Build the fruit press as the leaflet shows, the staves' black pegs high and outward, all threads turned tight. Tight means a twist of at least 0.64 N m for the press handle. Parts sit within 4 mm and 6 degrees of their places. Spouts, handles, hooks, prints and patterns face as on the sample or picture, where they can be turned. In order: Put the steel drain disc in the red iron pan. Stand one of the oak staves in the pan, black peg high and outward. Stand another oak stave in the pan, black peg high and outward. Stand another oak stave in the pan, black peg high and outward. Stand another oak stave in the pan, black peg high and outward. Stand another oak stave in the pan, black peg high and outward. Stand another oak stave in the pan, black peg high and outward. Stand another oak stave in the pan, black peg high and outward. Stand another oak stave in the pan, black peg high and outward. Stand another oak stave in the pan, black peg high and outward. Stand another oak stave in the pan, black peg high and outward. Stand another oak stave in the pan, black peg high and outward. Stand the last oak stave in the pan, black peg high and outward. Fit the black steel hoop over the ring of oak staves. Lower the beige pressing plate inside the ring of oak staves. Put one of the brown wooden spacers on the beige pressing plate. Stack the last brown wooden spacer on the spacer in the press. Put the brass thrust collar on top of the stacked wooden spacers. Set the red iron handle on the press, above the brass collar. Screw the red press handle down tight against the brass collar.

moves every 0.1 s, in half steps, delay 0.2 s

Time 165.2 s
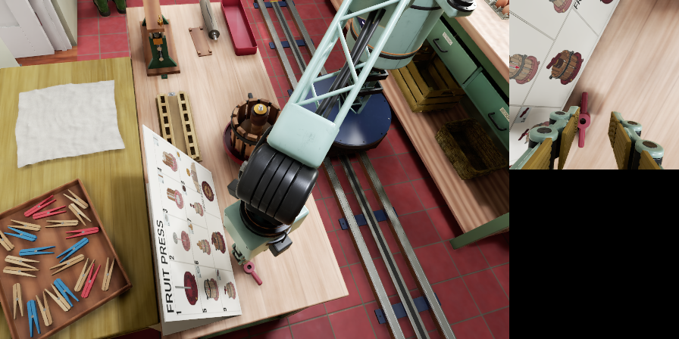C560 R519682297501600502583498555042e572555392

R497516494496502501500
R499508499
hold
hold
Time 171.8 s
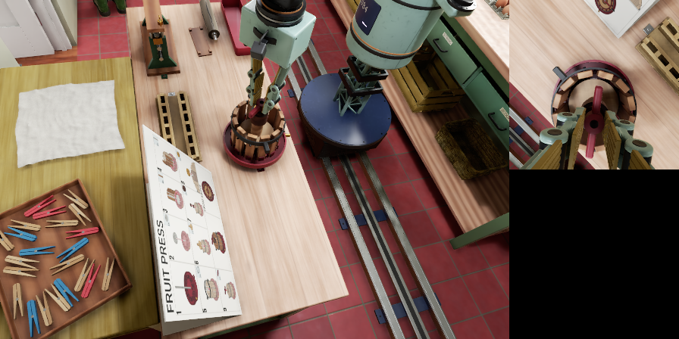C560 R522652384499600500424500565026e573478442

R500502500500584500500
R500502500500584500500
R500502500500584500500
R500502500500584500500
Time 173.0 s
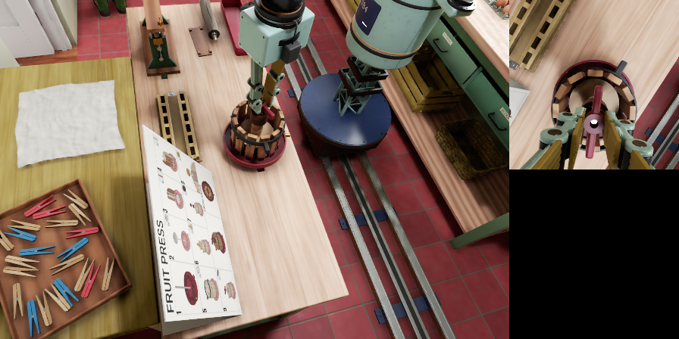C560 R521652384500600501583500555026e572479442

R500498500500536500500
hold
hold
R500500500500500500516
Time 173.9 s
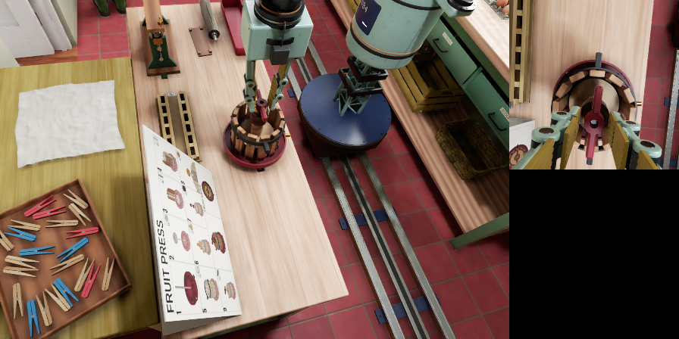C560 R521652384500600501598499519042e572479442

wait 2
R500478500
R496458501499500501488
R478460506
R456484511500500500460
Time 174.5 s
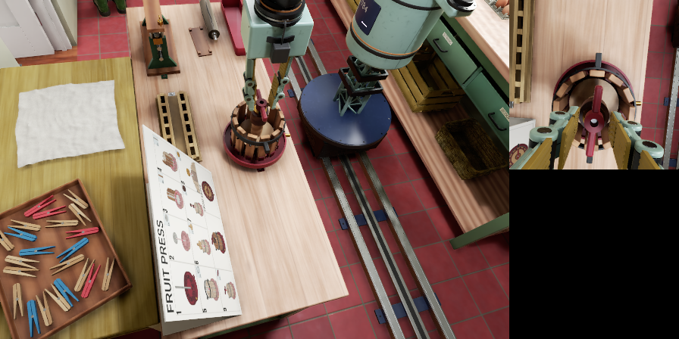C560 R521650384500600500598500519042e573478442

R443504514501500499462
R445512514
R467520511
R491532514
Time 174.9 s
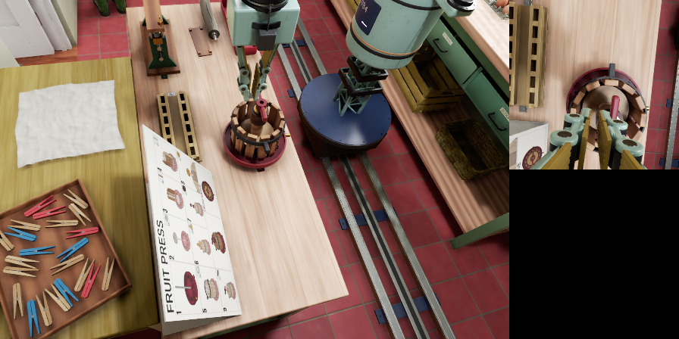C560 R513646386500600500598500519003e570477446

R513528526500490503500
R526518538500478503500
R553508541499466501500
R576504534500458500500
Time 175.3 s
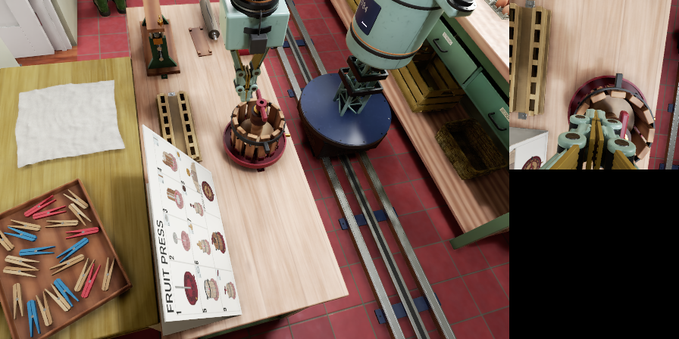C560 R511652390500600500597500524000e566480446

R590500504501454499500
R586498470501452499500
R564500437503452497500
R535500417503454497500
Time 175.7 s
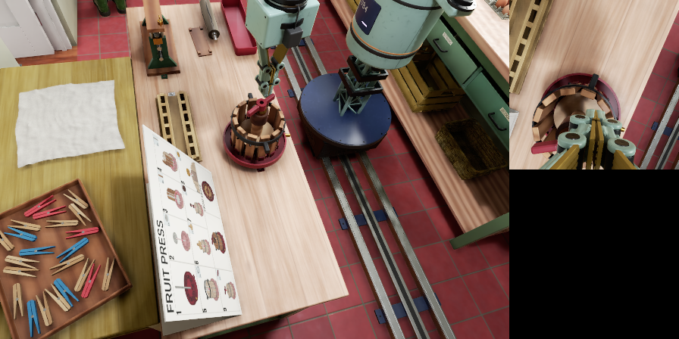C560 R527653394499600499586502552000e573474448

R495502411503454497500
R463502417500454497500
R432502443497454497500
R412502472496452498500
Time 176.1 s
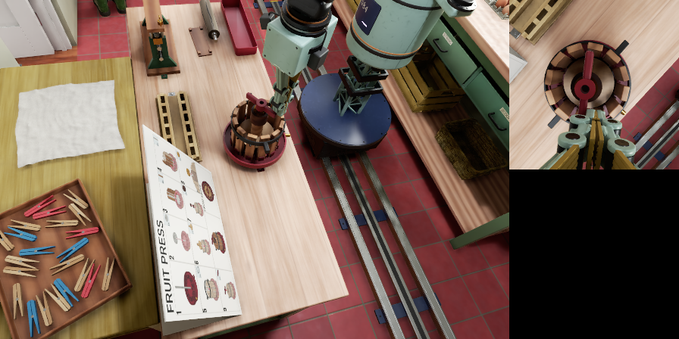C560 R531653378499600502563499577000e579477439

R407500511497452500500
R420502546497454500500
R450500575496454501500
R481500590497454503500
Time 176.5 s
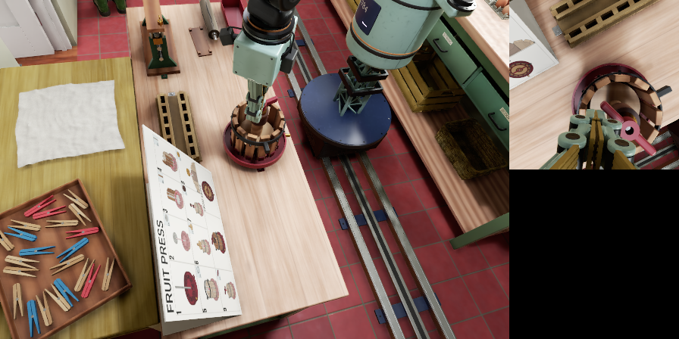C560 R515653374501600502533498594000e570485436

R521498589498454504500
R552502575503454503500
R578500545504452502500
R593500510503452500500
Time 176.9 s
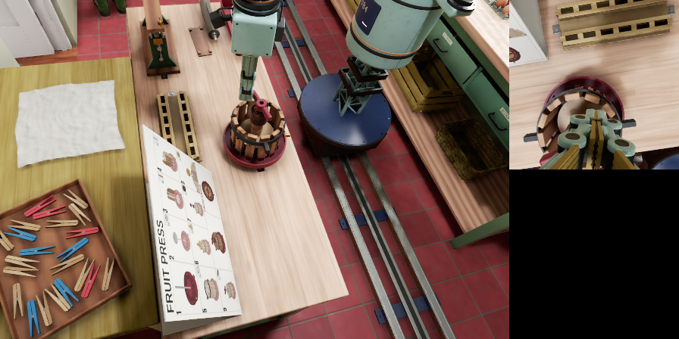C560 R513653392500600499500501600000e566480446

R586500470504454499500
R568500441504454499500
R535500417503454497500
R503500411502454496500
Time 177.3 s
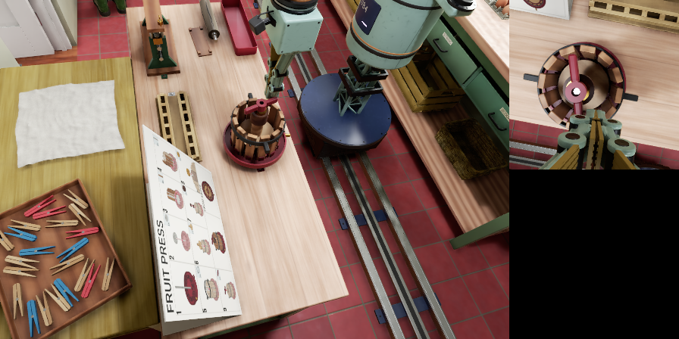C560 R530653392498600499467501594000e576473446

R463502417502454496500
R435504434499454499500
R414502470497454500500
R408500505494454500500
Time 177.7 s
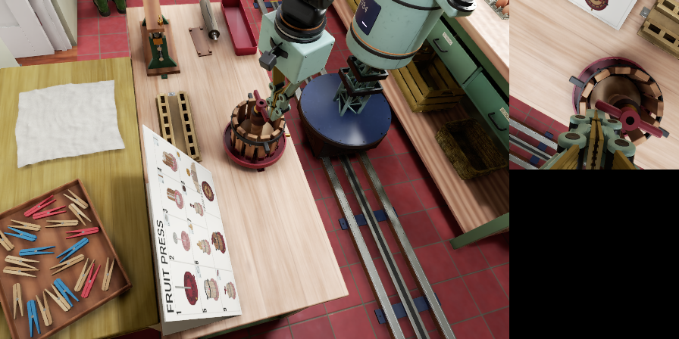C560 R529653375500600502437498578000e578479437

R421502544497454500500
R441500572496454501500
R479500587497454503500
R512498591499454501500
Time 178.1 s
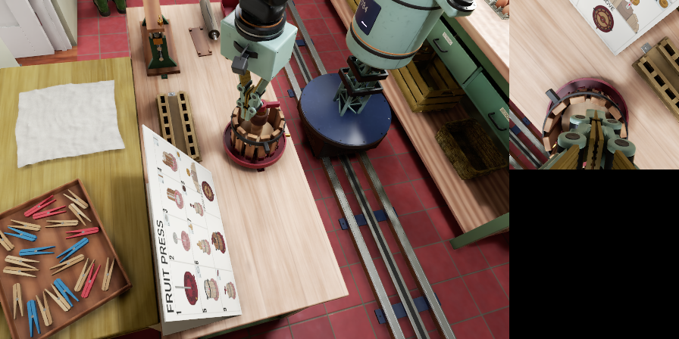C560 R512653378501600501415500552000e568485438

R553498573500452503500
R575500550503452503500
R591500512506454500500
R589500476506454497500
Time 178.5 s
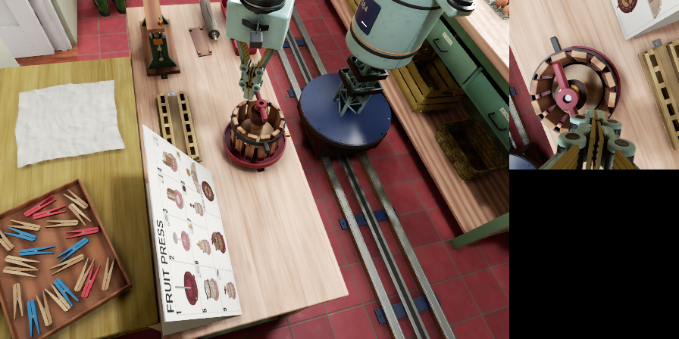C560 R516653394499600497402500521000e568478448

R569502443506452497500
R544500420503452497500
R503502411503454497500
R470502416500454497500
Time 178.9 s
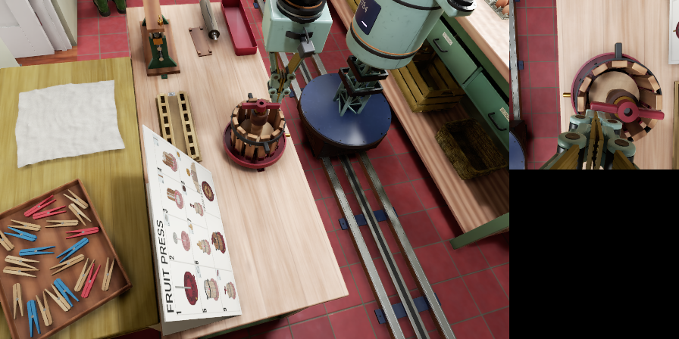C560 R532653388499600500401499486000e577474444

R437502436497454497500
R415502466496454498500
R406500504494454500500
R416502538496454501500
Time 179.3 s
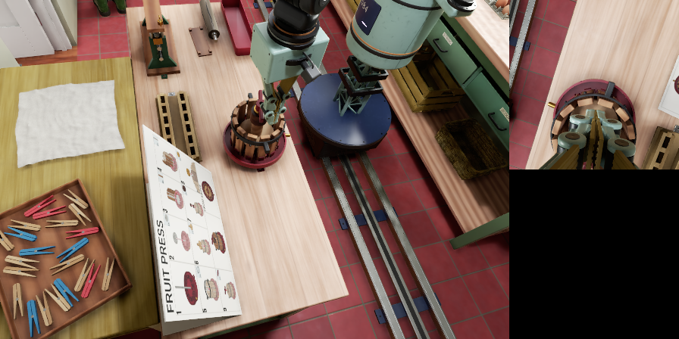C560 R525653373500600502411501454000e576482435

R443498571496454501500
R472500588497454503500
R514500590497454503500
R547500576500454503500
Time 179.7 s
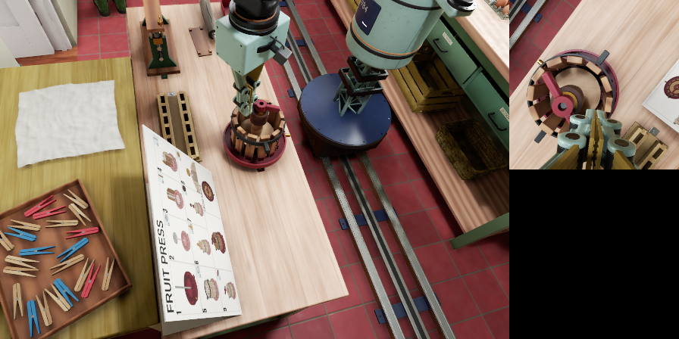C560 R510654382501600500432501427000e566485440

R574500549503454503500
R584498516503454500500
R573498488504460499500
R552502477504470499500
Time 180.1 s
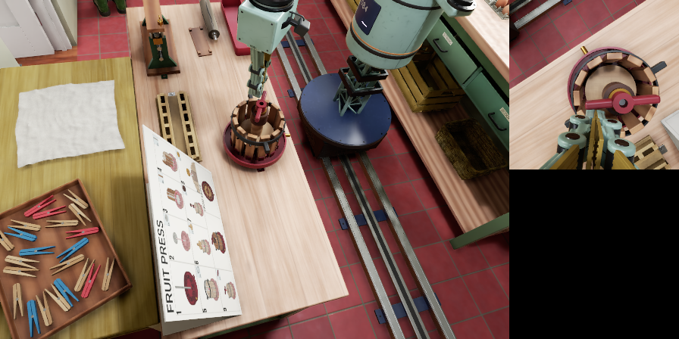C560 R520654395499600498459498409000e569476448

R525502480503484497500
R509500492
hold
hold
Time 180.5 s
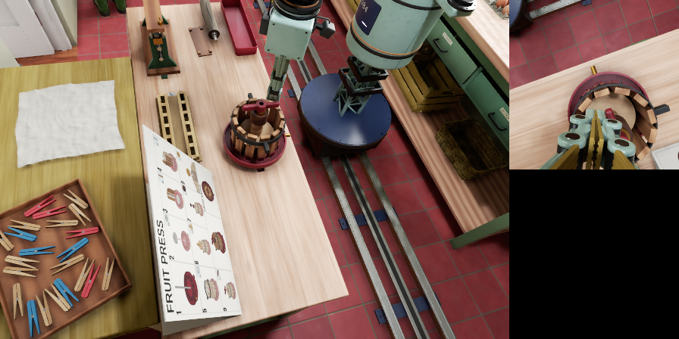C560 R530654391499600500477500403000e576474445

R497478497499502499516
R492458494500502500540
R482458484500500500540
R473482473501500499540
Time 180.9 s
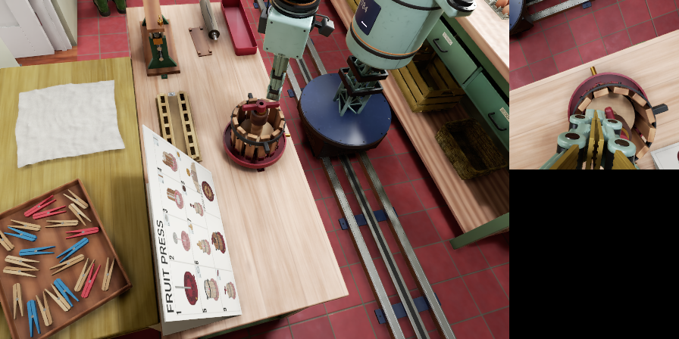C560 R529651391500600500476500403003e576474445

R466504469501502499531
R469510469
R478518479
R489528488
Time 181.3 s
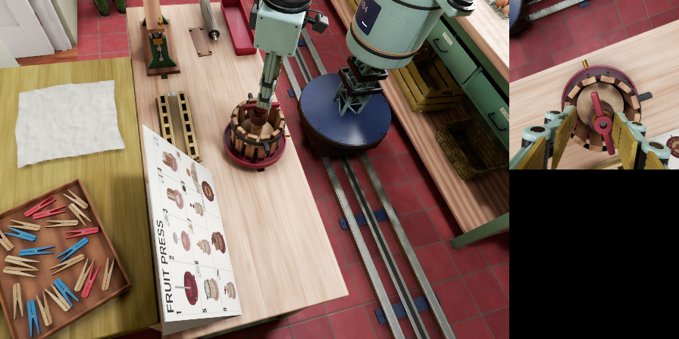C560 R524647386500600501476501403054e576474445

R497528497
R500520500499500501460
R500512500
hold
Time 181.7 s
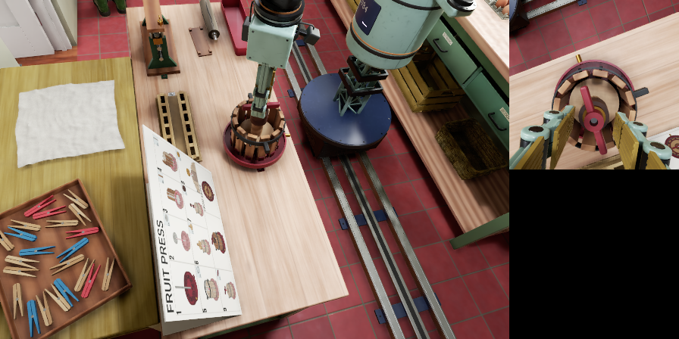C560 R521652384500600501475501403054e572479442

R500502500
hold
hold
hold
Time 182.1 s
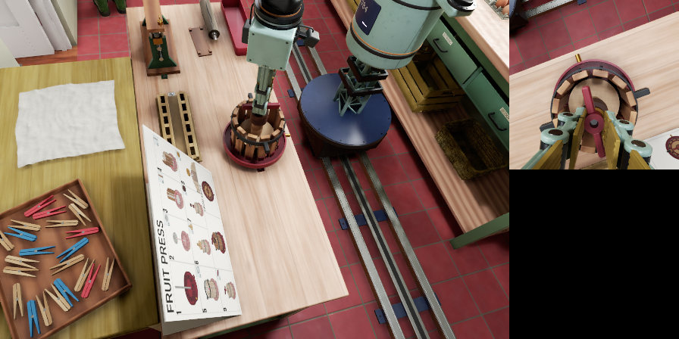C560 R521653384500600501475501403024e572479441

hold
R500500500499530501500
R500500500499558501500
R500500500499570501500
R500500500499570501500
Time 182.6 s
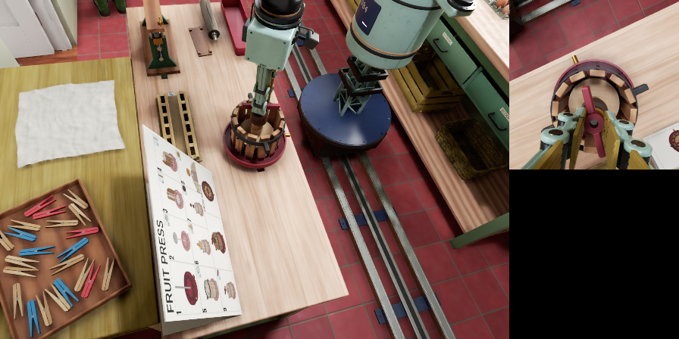C560 R521653384500600500462501407024e572479441

R500500500499572501500
R500500500499572501500
R500500500499572501500
R500500500499570501500
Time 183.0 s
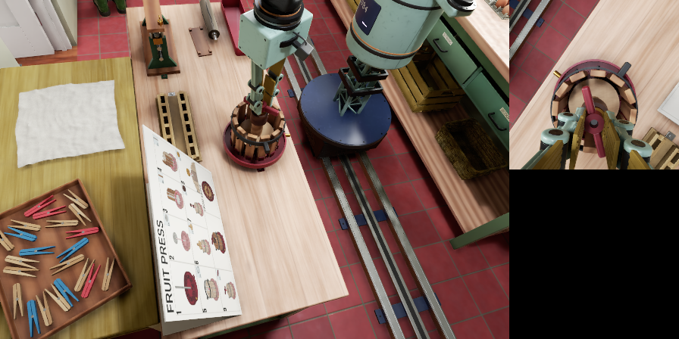C560 R521654384500600500421500438024e572479441

R500500500499564501500
R500500500500558500500
R500500500500552500500
R500500500500548500500
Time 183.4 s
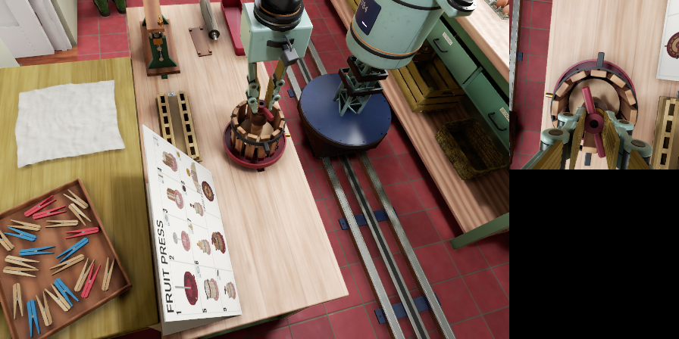C560 R521654384501600500402501482024e572479441

R500500500500542500500
R500500500501534501500
R500500500501520501500
hold
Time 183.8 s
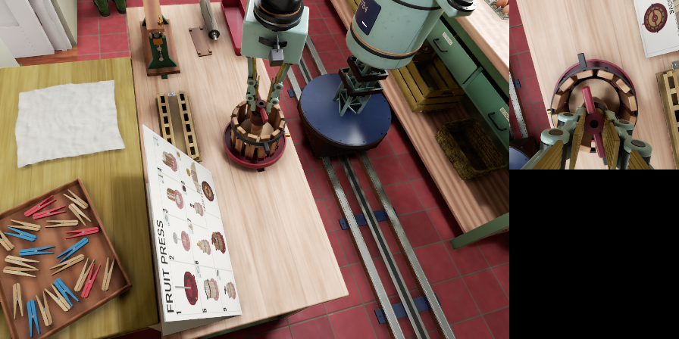C560 R521654384500600500401501516024e572479441

hold
R500500500500518500500
R500500500500536500500
R500500500501544501500
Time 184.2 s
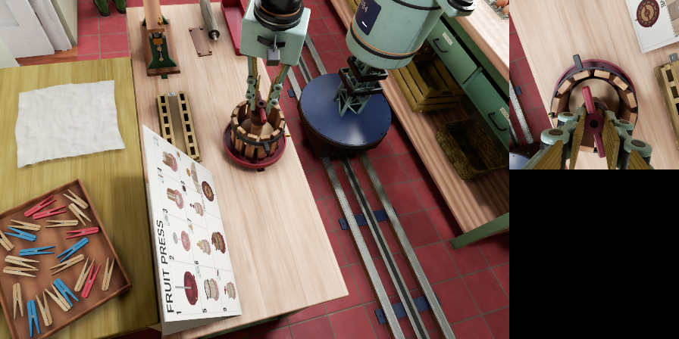C560 R521654384500600500403500522024e572479441

R500500500501546501500
R500500500500546500500
R500500500500544500500
R500500500501544501500
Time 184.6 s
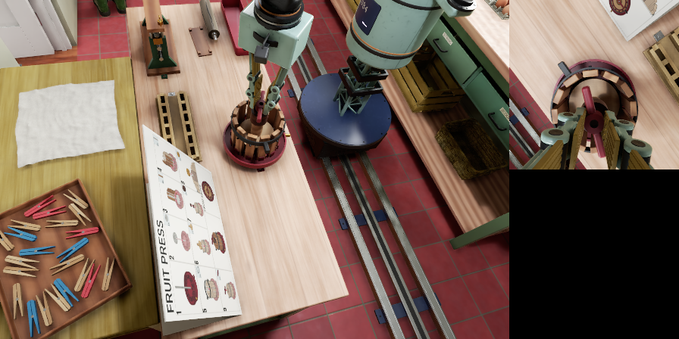C560 R521654384500600500415500552024e572479442

R500500500501544501500
R500500500500544500500
R500500500501544501500
R500500500501544501500
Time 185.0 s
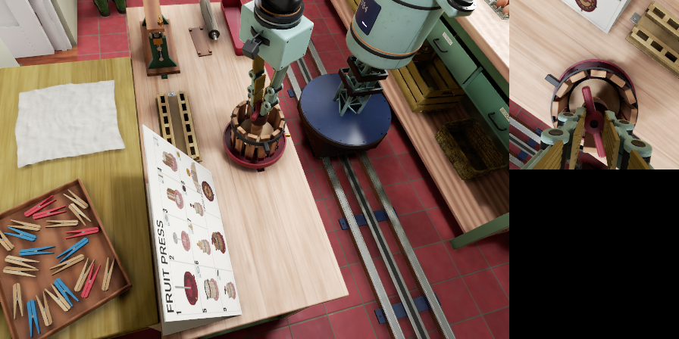C560 R522654384500600500436500577024e572479442

R500500500500544500500
R500500500500544500500
R500500500500544500500
R500500500500546500500
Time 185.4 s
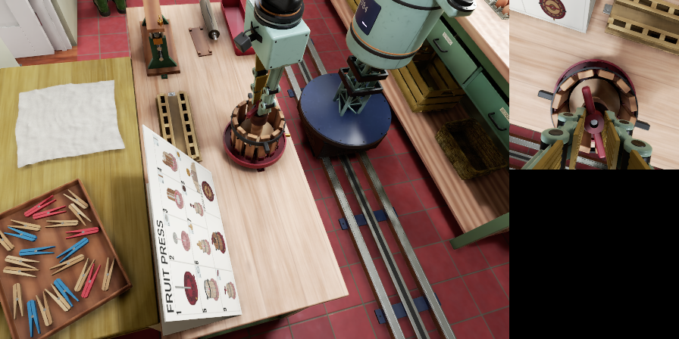C560 R522654384500600500464500593024e572479442

R500500500500544500500
R500500500500544500500
R500500500500544500500
R500500500500546500500
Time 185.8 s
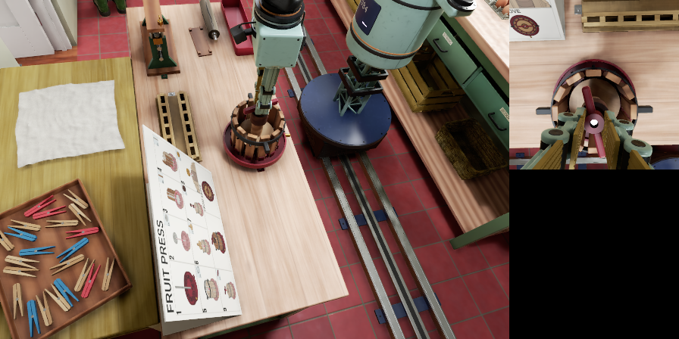C560 R522654384500600500495500600024e572479442

R500500500500546500500
R500500500500544500500
R500500500500544500500
R500500500500544500500
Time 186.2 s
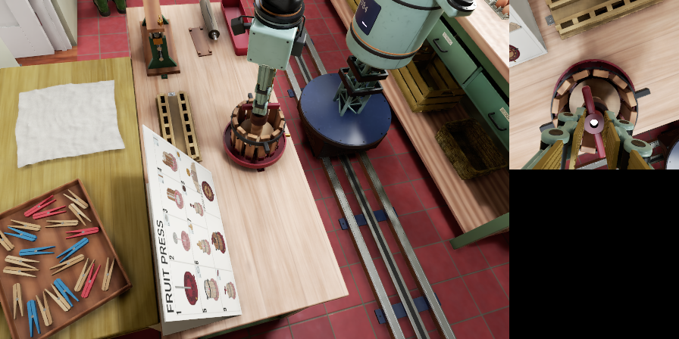C560 R522654384500600500528500596024e572479442

R500500500500544500500
R500500500500544500500
R500500500500544500500
R500500500500544500500
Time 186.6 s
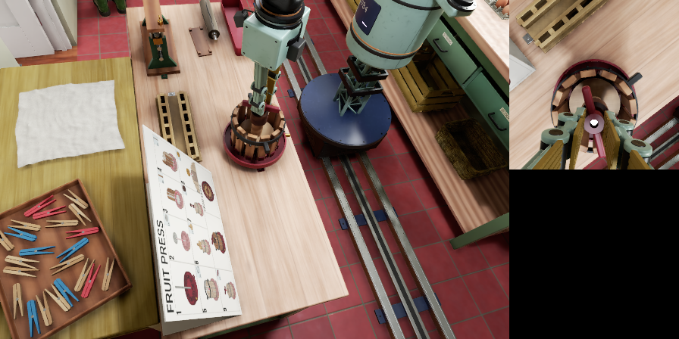C560 R522654384500600500557500582024e572479441

R500500500500544500500
R500500500500544500500
R500500500500544500500
R500500500500546500500
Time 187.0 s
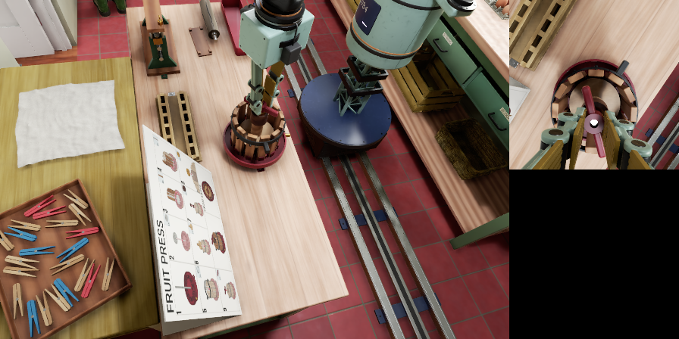C560 R522654384500600500580500560024e572479441

R500500500500546500500
R500500500500544500500
R500500500500544500500
R500500500500544500500
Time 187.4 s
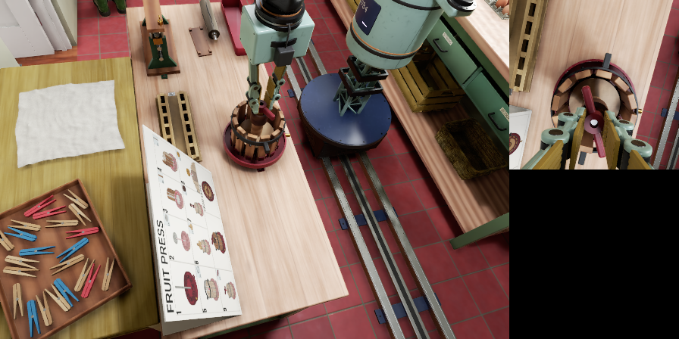C560 R522654384500600500595500530024e572479441

R500500500500544500500
R500500500500544500500
R500500500500544500500
R500500500500544500500
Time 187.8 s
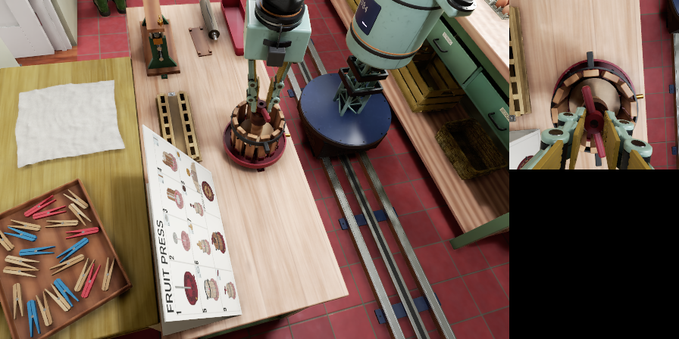C560 R521654384500600500600500498024e572479441

R500500500500544500500
R500500500500544500500
R500500500500542500500
R500500500500528500500
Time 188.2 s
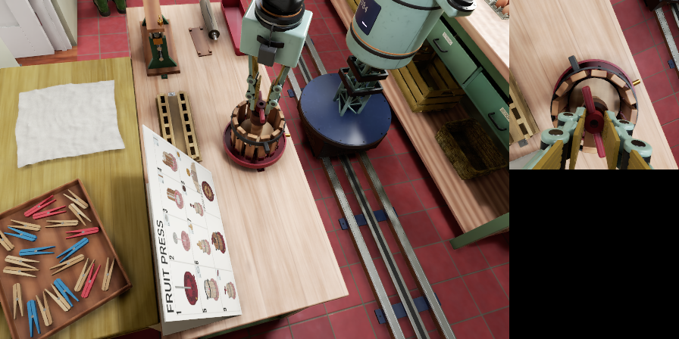C560 R521654384500600500594500467024e572479441

hold
hold
R500500500500502500540
R500500500500502500540
